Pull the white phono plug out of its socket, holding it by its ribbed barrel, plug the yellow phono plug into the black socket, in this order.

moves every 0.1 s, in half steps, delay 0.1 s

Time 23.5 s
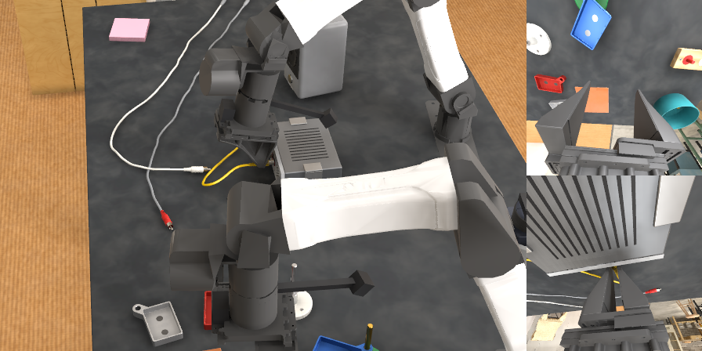C541 R502747539488599500516502401010 L507727419500600502503502400075

R736488548525502392500
R702496541522502408500
R668500534516502425500
R632504525512502442500
R598504518510502456500
R563502512505502471500
R527496504502504487500
R492488498498504504500
R464482492495504515500
R446478488493504523500
R470486493497502512500
R495494497499502502500
R503494499500502500500
R503496499499502497500
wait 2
R501494498500502500518
hold
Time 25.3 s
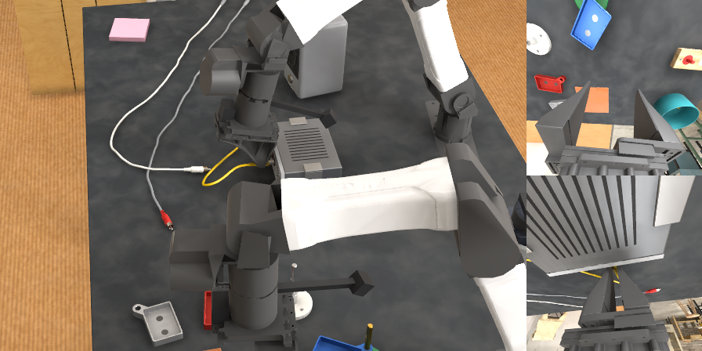C541 R499746538484599498516501401010 L507727419500600502503502400075

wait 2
R500490500
R498468504499502502500
R495446506499502502516
R488436506500500500500
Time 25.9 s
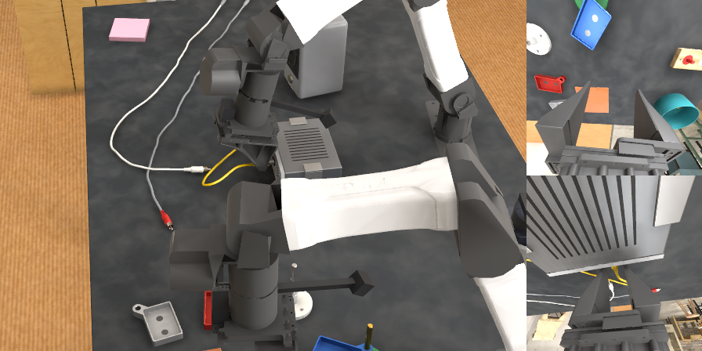C541 R499746538484599498516501401028 L507727419500600502503502400075

R480432504500498496530
R472426502
R472426502498498490516
R478440505
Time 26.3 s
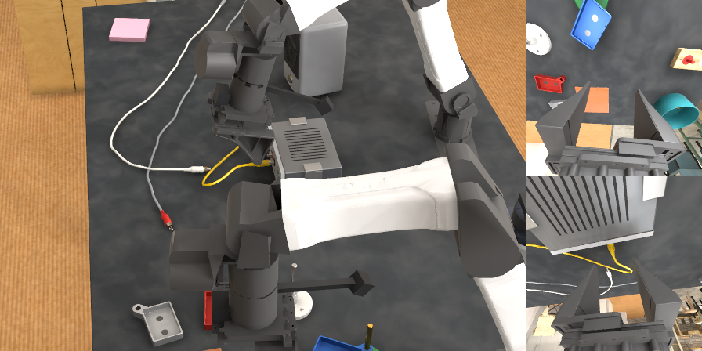C541 R495736538482598497516500401059 L507727419500600502503502400075

R490456506
R505474509
R515494510502498481500
R520506509
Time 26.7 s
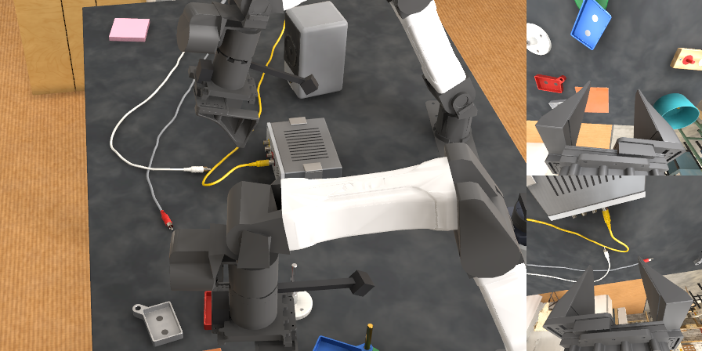C541 R489726537480598496515500401075 L507727419500600502503502400075

hold
hold
hold
R503508504
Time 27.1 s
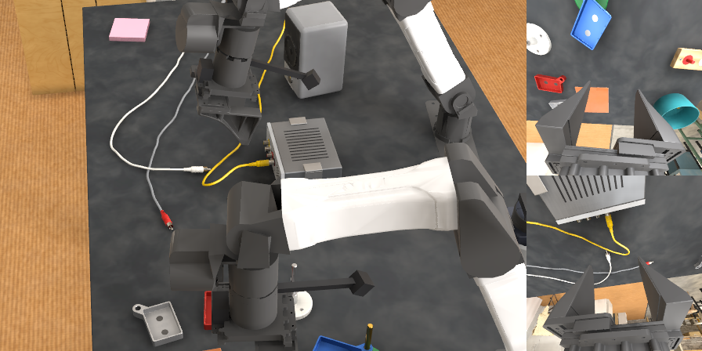C541 R491726537485599498516500401075 L507727419500600502503502400075

hold
hold
hold
hold
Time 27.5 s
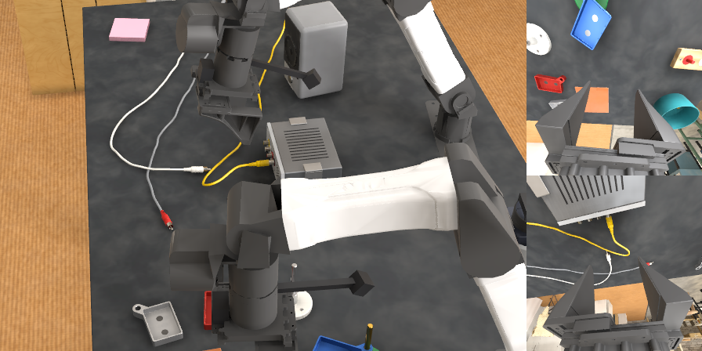C541 R491726538485599498516500401075 L507727419500600502503502400075

hold
hold
hold
hold
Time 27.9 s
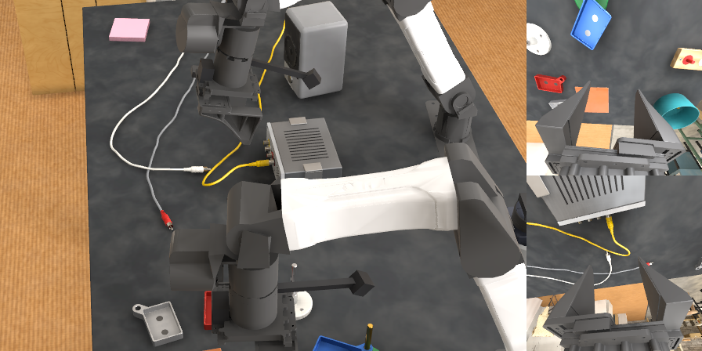C541 R491726538485599498516500401075 L507727419500600502503502400075

done
